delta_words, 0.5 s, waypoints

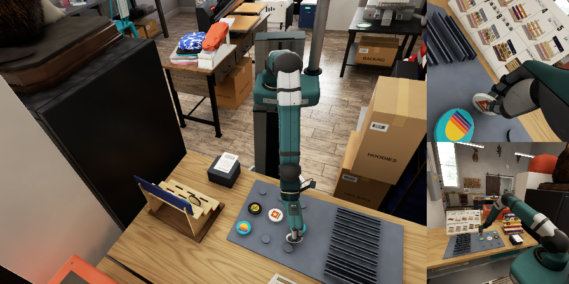R 179 901 441, -1 99 -12, -9 -12 -99, 2, tips 15 39 125, 24 56 126, 7 56 125. Base. Camera 1845, -9 68 73, 99 13 0

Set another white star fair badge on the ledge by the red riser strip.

R left 25 up 23 away 19 cw 1 tipleft 1 close 2t501509497i499494498m500494498 B500500500
